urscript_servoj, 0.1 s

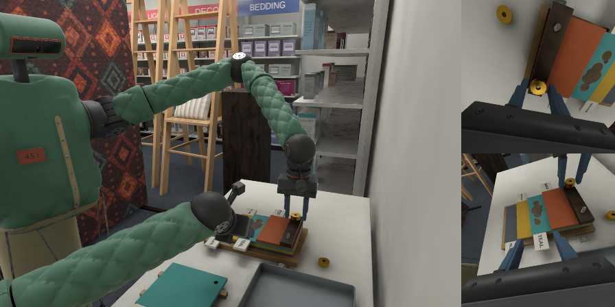R joints 71 18 -77 97 -80 56 -38, 691 250 96, -22 73 -64, 96 28 0, 60. L joints -54 125 36 103 -75 64 -35, 755 448 79, 0 0 -100, -94 -34 0, 40. Torso joints 639. Camera 1125 -296 530, -61 73 -30, 77 64 -1
servoj([1.2318, 0.3164, -1.3407, 1.6970, -1.3914, 0.9855, -0.6566]) # right
rq_move(116) # right
servoj([-0.9399, 2.1814, 0.6231, 1.8017, -1.3038, 1.1089, -0.6153]) # left
rq_move(161) # left
set_torso([0.639])

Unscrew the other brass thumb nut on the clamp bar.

servoj([-0.9735, 2.1620, 0.6744, 1.7994, -1.3279, 1.1373, -1.0950]) # left
